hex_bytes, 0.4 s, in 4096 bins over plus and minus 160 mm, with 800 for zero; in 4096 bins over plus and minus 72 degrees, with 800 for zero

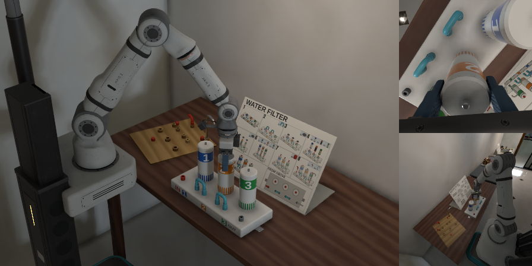R 88 1207 1702, -1 100 1, 10 -1 99, 59. Base. Camera 1375, 0 54 84, 100 0 0

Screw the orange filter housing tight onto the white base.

8007FD8088037FBD0C894800800800
